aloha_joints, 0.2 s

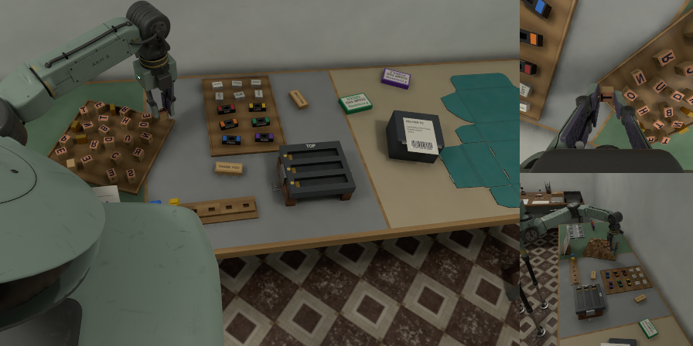R joints -37 100 83 89 -100 -97 96, 772 -82 73, 0 0 -100, -52 86 0, 23. Torso joints 606. Base. Camera -33 -188 865, 59 -12 -80, -11 -99 7
[-0.641, 1.742, 1.451, 1.552, -1.741, -1.689, 1.667, 0.19, 0.606, 0.000, 0.000, 0.000]

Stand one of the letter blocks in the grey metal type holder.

[-0.573, 1.823, 1.416, 1.530, -1.818, -1.745, 1.513, 0.15, 0.606, 0.000, 0.000, 0.000]
